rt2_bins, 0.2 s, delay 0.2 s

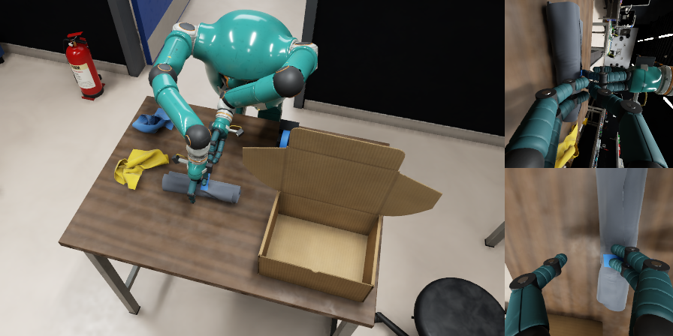R 660 -2 74, 14 -7 -99, -99 -1 -14, 64, tips 0 -41 146, 12 40 147, -12 38 146. L 539 10 96, 96 -1 -27, 27 -1 96, 0, tips 0 8 145, 12 -9 147, -12 -7 147. Base. Camera 1329 351 1184, -58 -14 -80, -25 97 1

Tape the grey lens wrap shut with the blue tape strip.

0 129 128 128 128 128 128 123 128 128 128 128 128 128 128 128 128 129 129 128 128 128 128 255 128 122 126 128 132 126 128 133 126 128 128 128
